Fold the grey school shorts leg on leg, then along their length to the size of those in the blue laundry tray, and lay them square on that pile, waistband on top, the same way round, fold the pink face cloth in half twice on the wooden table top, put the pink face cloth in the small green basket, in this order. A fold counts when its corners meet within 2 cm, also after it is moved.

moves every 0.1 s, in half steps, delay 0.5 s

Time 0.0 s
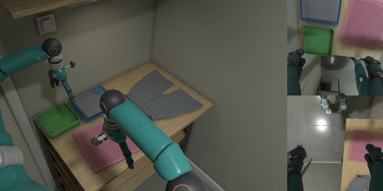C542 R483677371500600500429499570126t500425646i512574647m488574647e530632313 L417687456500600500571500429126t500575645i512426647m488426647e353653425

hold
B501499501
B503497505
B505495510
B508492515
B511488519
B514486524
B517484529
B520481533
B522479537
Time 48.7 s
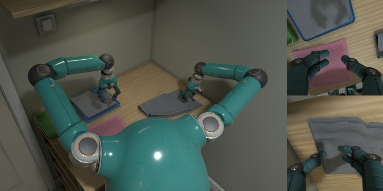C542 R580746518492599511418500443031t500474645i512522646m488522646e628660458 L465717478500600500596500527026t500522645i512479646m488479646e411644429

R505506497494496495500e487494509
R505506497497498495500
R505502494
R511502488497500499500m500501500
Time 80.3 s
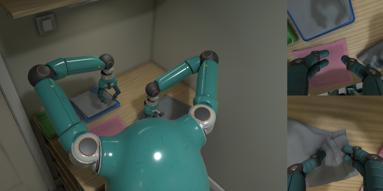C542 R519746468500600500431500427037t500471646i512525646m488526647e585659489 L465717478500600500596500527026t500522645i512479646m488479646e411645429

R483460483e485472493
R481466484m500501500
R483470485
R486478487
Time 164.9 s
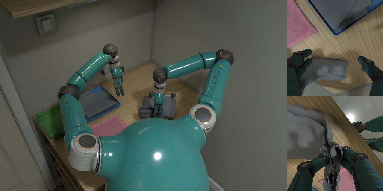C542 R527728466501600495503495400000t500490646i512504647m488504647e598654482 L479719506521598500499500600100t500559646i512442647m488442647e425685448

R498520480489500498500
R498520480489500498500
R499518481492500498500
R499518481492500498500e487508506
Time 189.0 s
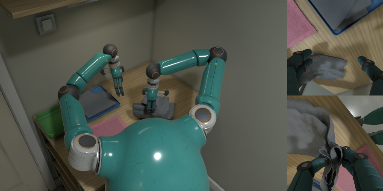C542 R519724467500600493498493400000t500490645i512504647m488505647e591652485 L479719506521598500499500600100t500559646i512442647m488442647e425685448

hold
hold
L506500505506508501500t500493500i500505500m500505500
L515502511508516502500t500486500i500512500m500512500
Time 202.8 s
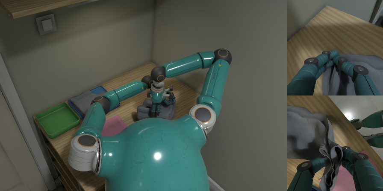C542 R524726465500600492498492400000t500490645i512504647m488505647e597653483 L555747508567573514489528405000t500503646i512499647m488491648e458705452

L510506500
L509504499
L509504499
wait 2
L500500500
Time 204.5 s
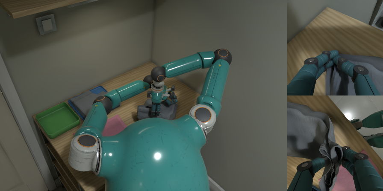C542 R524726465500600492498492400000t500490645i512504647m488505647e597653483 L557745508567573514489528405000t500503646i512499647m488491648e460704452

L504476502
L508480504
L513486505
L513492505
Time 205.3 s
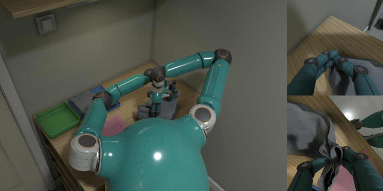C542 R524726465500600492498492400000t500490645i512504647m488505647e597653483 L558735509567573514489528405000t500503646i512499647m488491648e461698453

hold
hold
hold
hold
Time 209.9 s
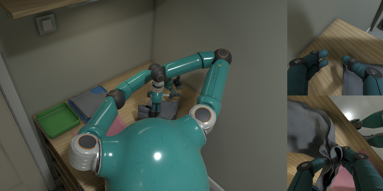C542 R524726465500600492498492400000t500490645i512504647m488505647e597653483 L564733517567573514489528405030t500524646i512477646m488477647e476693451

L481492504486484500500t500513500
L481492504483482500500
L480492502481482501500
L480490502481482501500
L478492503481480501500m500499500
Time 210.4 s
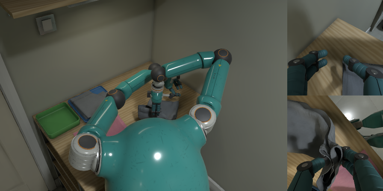C542 R524726465500600492498492400000t500490645i512504647m488505647e597654483 L563733517566574513492525403043t500531646i512471647m488470647e475693452

L476492504482480503500
L476490504482478503500
L478490503481478501500
L475490503481478501500
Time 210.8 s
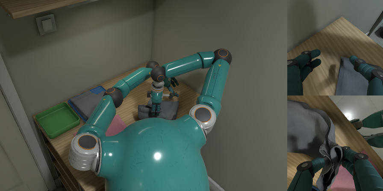C542 R524726465500600492498492400000t500490645i512504647m488505647e597653483 L559731517564576513503514401063t500540646i512460647m488461647e473691452

L473490504480476502500
L473490504480476502500
L473492504480476502500
L473492504480474502500
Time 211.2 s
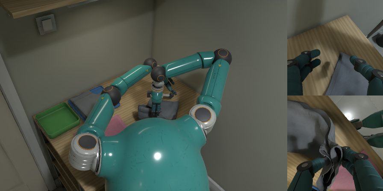C542 R524726465500600492498492400000t500490645i512504647m488505647e597653483 L553729518561578512521498402063t500541646i512460646m488460647e470689453

L471492503480472502500
L471492503480474502500
L471492503480474502500
L470492502480472502500
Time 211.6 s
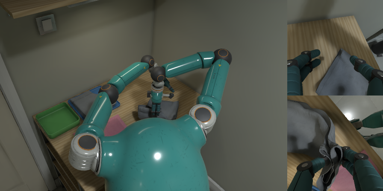C542 R524726465500600492498492400000t500490645i512504647m488505647e597653483 L547727519558581510538484409063t500541646i512460646m488460647e467686454

L470494502480470502500
L470494502481470504500
L470494502481472504500
L468494500481470504500
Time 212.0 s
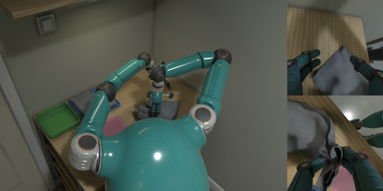C542 R524726465500600492498492400000t500490645i512504647m488505647e597653483 L541725520555583509556471422063t500541646i512460646m488460647e465684454

L467494501481470504500
L468494500481470504500
L468496500481468504500
L468496500481468504500
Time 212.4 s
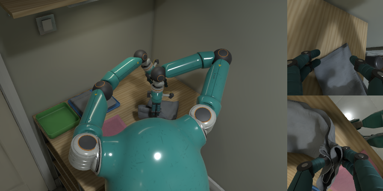C542 R524726465500600492498492400000t500490645i512504647m488505647e597653483 L534724520551586508572462442063t500541646i512460646m488460647e461682454

L467496498481470504500
L467498498481468504500
L468498496482468505500
L468498496483468504500
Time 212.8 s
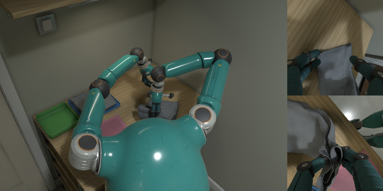C542 R524726465500600492498492400000t500490645i512504647m488505647e597653483 L527722520547588507584457467063t500541646i512460646m488460647e457681454

L468498496483468504500
L468500496483468504500
L469498494483468504500
L471498493483468504500
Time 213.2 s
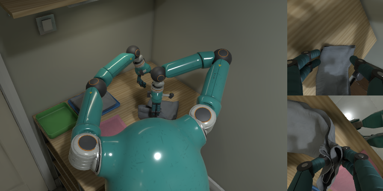C542 R524726465500600492498492400000t500490645i512504647m488505647e597654483 L519722520543590505590457495063t500541646i512460646m488460647e454679454

L471498493485468506500
L470500492486470505500
L470500492486470505500
L470500492486470505500
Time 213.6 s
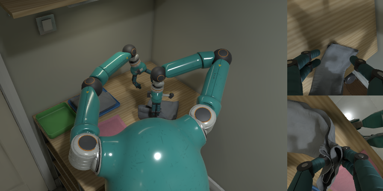C542 R524726465500600492498492400000t500490645i512504647m488505647e597653483 L512721519539592503589461523063t500541646i512460646m488460647e449678454

L472498491487470506500
L472500491487470506500
L473500492489470505500
L474500491489470505500
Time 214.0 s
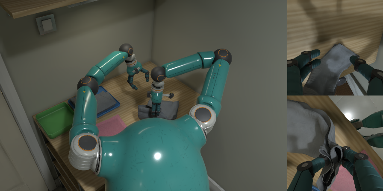C542 R524726465500600492498492400000t500490645i512504647m488505647e597653483 L506721517536593502583467545063t500541646i512460646m488460647e445677454

L476500490489470505500
L476500490489472505500
L474500491489474505500
L476500490491474504500
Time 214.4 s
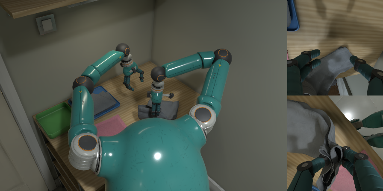C542 R524726465500600492498492400000t500490645i512504647m488505647e597653483 L499721515531595500569477568063t500541646i512460646m488460647e440676452

L478500489491474504500
L477500492492474506500
L480500492493476505500
L480500492493476505500
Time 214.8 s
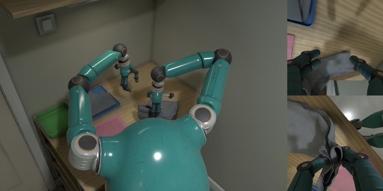C542 R524726465500600492498492400000t500490645i512504647m488505647e597653483 L494721513528596499555485582063t500541646i512460646m488460647e437675452

L479502490493478505500
L480500492493480505500
L483500493493480505500
L492500496497488502500
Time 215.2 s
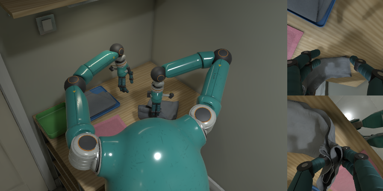C542 R524726465500600492498492400000t500490645i512504647m488505647e597654483 L489721511524597498538492592063t500541646i512460646m488460647e433674450

hold
hold
hold
R497500499 B500500499
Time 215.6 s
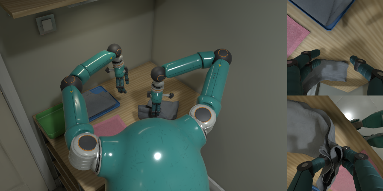C542 R524726465500600492498492400000t500490645i512504647m488505647e597653483 L484721509521598497519499598063t500541646i512460646m488460647e429673449

R493500500 B500499497
R487498499500498500500 B500498494
R484498499500496500500 B500497492
R480500499500496500500 B499496490
R476500500500496500500 B499495488
R473500499500494500500 B499495485
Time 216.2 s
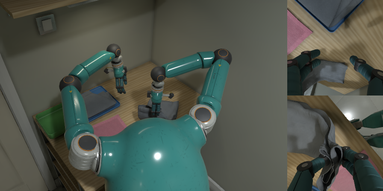C542 R524726465500600492498492400000t500490645i512504647m488505647e596653483 L483721509521598497516500599063t500541646i512460646m488460647e429673449

R468500500501492502500 B499495484
R464500498501492502500 B499494482
R462500497500492500500 B499493481
R462500497500492500500 B499493480
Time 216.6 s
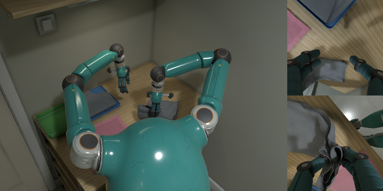C542 R524726465500600492498492400000t500490645i512504647m488505647e596653483 L488721510521598496519500598063t500541646i512460646m488460647e433673452

R459500497500492500500e454494510 B499492479
R456500496500492500500e452492509 B499492477
R454500498500492500500 B499492477
R454500498501490502500 B499492477
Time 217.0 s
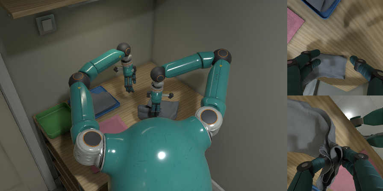C542 R524726465500600493498493400000t500490645i512504647m488505647e596654483 L498721512520598495524500597063t500541646i512460646m488460647e440673457

R454498498501490502500 B499492477
R457500498498492501500 B499492477
R457500498498492501500 B499492477
R457500498500490500500 B499492478
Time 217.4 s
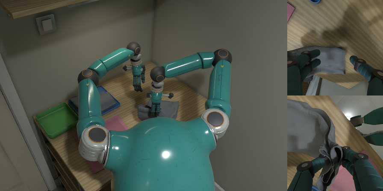C542 R524726465501600493498493400000t500490645i512504647m488505647e596653481 L511722514520598494531500595063t500541646i512460646m488460647e450673463

R457498498500492500500e455498505 B499493479
R460498499501492502500e458496502 B499493480
R464500498501492502500e465498502 B499493481
R469500497500494500500 B499494483
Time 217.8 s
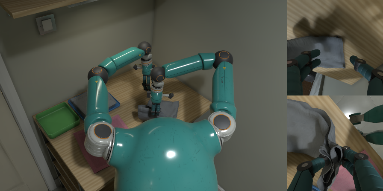C542 R524726465500600493498493400000t500490645i512504647m488505647e597654479 L523721515519598493536500593063t500541646i512460646m488460647e457673467

R472500498500494500500 B499495485
R472500498500494500500 B499495487
R477500499500496500500 B499496488
R483500500 B499497490
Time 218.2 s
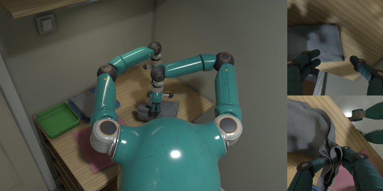C542 R524726465500600493498493400000t500490645i512504647m488505647e598654475 L537721515519598491543500590063t500541646i512460646m488460647e469673473

R486500500500498500500 B500498493
R489500498 B500498495
R493498500500498500500
R498498501
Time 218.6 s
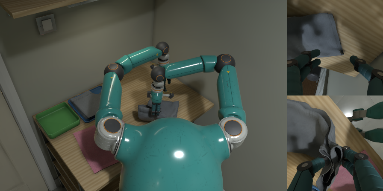C542 R524726465500600493498493400000t500490645i512504647m488505647e598655473 L545721514518598490547500588063t500541646i512460646m488460647e475673475

hold
hold
hold
hold
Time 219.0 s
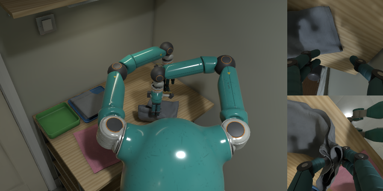C542 R524726465500600493497493400000t500490645i512504647m488505647e598655472 L549721514518598490549500587063t500541646i512460646m488460647e478673476

hold
hold
hold
hold
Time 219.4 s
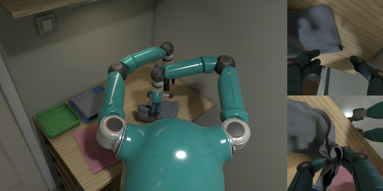C542 R524726465500600493498493400000t500490645i512504647m488505647e598655472 L549721514518598490549500587063t500541646i512460646m488460647e478673476

hold
hold
hold
hold
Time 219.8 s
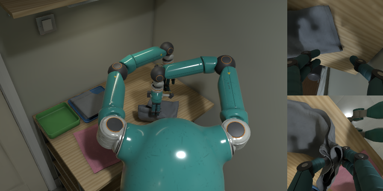C542 R524726465500600493498493400000t500490645i512504647m488505647e598655472 L549721514518598490549500587063t500541646i512460646m488460647e478673476

R499504496503500501500 L499506503498498501500t500496500i500504500m500504500
R499508488504502499500 L496510505497496499500t500488500i500512500m500512500
R499510484504504499500 L495514506496494501500t500493499i500505500m500505500
R499512484506504501500 L493516507496492501500t500498500
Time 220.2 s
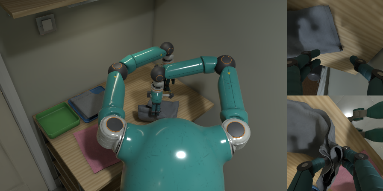C542 R524726465500600493498493400000t500490645i512504647m488505647e598655472 L549721514518598490549500587063t500541646i512460646m488460647e478673476

R499514484507502500500 L494520509493492500500t500499500i500501500m500501500
R498516480507502500500 L492520510493492500500t500489498i500509499m500509499
R497516478507504500500 L492520510494490502500t500497500i500503500m500504500
R500518478509506499500 L491522508494490502500t500496500i500503500m500503500
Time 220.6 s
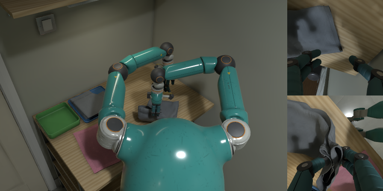C542 R524727464500600494497494400000t500490645i512504647m488505647e597655472 L549723514518598489548501588056t500537646i512464647m488464647e478673476

R498518477509506499500 L491524508493490500500t500502501
R497518475509504499500 L492526510493490500500i500501500
R497518478509504499500e475490495 L492526510493490500500
R498518477509504499500e475490495 L493524507493490500500
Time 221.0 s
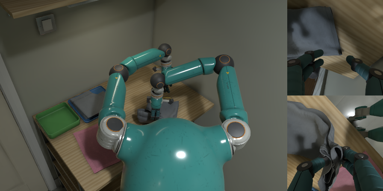C542 R524730459500600500495500400000t500490645i512504647m488505647e595654472 L547727517519597485541506591040t500528645i512471646m488471646e479677476

R498518477509504499500e476494497 L492524506493488500500
R498516477507504500500e475496495 L492524506494490502500
R498516480507504500500 L492524506494490502500
R498516480507504500500 L495522506493490500500
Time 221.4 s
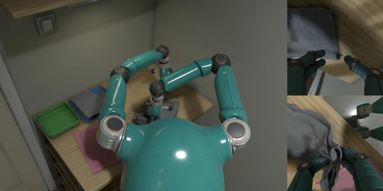C542 R523734454501600507491507401000t500490645i512504647m488505647e590652471 L545732519520596482534511593040t500529646i512472646m488472647e481680477

R499514481507504500500 L496520505493492500500
R497512482507504500500 L495518503496494501500
R499510484507502500500 L495516503496494501500
R499510488504502499500 L495514503497494499500
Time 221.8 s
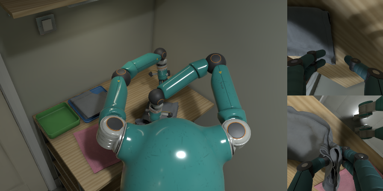C542 R523738449502599513488513402000t500490645i512504647m488505647e584652470 L544738520521595478527516595040t500529646i512472646m488472647e482683477

R500506493
L498502501500498500500
hold
hold
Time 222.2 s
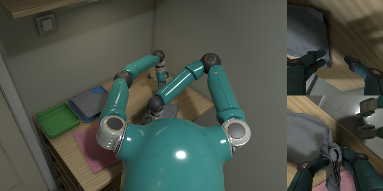C542 R523741446503598519485519403000t500490645i512504647m488505647e578651469 L543742521522594475521521596040t500529646i512472646m488472647e484686476

L494496495498500501500t500509500i500492500m500492500
L488494489497502502500t500515500i500485500m500485500
L483492485494502502500t500514500
L481492484494500502500
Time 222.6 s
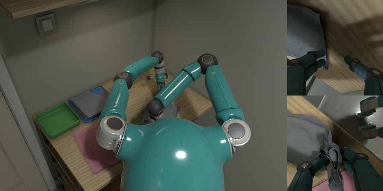C542 R523743444503598520484521403000t500490645i512504647m488505647e577652469 L542743521523594474518522596040t500529646i512472646m488472647e484687476

L479492480493500500500
L476492480491502501500m500499500
L475496481492502503500
L476500480492502503500
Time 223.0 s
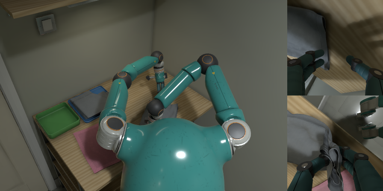C542 R523742444503598520484520403000t500490645i512504647m488505647e577652469 L540742520522594473519524595059t500539646i512463647m488463647e481686477

L477506482491500501500
L479510483493500500500
L480514485494502502500
L481514486494502502500
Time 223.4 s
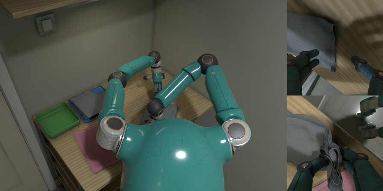C542 R523742444503598520484520403000t500490645i512504647m488505647e577652469 L536741516521592468519528594070t500544646i512457646m488457647e476686477

L484514487494500502500
L488512489494500502500
L492508496
hold
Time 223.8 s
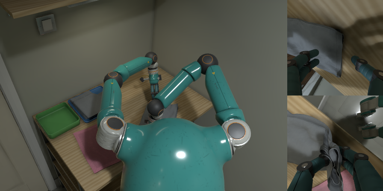C542 R523742444503598520484520403000t500490645i512504647m488505647e577652469 L530742511519591462519534592070t500544646i512457646m488457647e470687476

L500500500
hold
hold
L500502500
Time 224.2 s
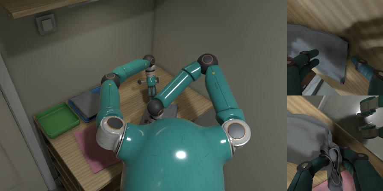C542 R523742444503598520484520403000t500490645i512504647m488505647e577652469 L527745509518589458519538590070t500544646i512457646m488457647e468689476

hold
L500504500
L502506499
L502506499
L500504500
L500504500
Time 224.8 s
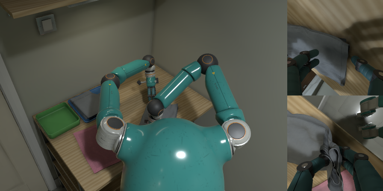C542 R523742444503598520484520403000t500490645i512504647m488505647e577652469 L527745509518589458519538590070t500544646i512457646m488457647e468689476

L499504498
L499506498
hold
L500504500
